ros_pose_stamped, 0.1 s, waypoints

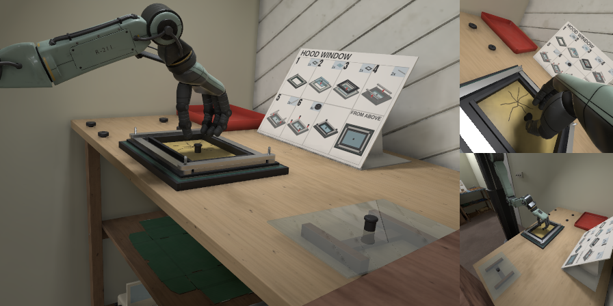R 623 6 74, 0 0 -100, 95 32 0, 38, tips 19 27 149, 27 84 149, 5 85 150, -16 86 145. Base. Camera 216 -880 283, 47 84 -26, 88 -48 5
pose: {position: {x: 0.6232, y: 0.0057, z: 0.0735}, orientation: {x: 0.585, y: 0.811, z: 0.002, w: 0.002}}
gripper: {position: 0.0380}
thumb: {thumb_x: 0.0194, thumb_y: 0.0275, thumb_z: 0.1490}
index: {index_x: 0.0268, index_y: 0.0844, index_z: 0.1494}
middle: {middle_x: 0.0052, middle_y: 0.0847, middle_z: 0.1498}
ring: {ring_x: -0.0163, ring_y: 0.0856, ring_z: 0.1452}
base: {forward: 0.0000, left: 0.0000, turn_left: 0.000}

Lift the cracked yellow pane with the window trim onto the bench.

pose: {position: {x: 0.6233, y: 0.0061, z: 0.0636}, orientation: {x: 0.582, y: 0.814, z: 0.002, w: 0.000}}
gripper: {position: 0.0379}
thumb: {thumb_x: 0.0197, thumb_y: 0.0273, thumb_z: 0.1492}
index: {index_x: 0.0268, index_y: 0.0843, index_z: 0.1494}
middle: {middle_x: 0.0052, middle_y: 0.0849, middle_z: 0.1499}
base: {forward: -0.0001, left: 0.0000, turn_left: 0.001}
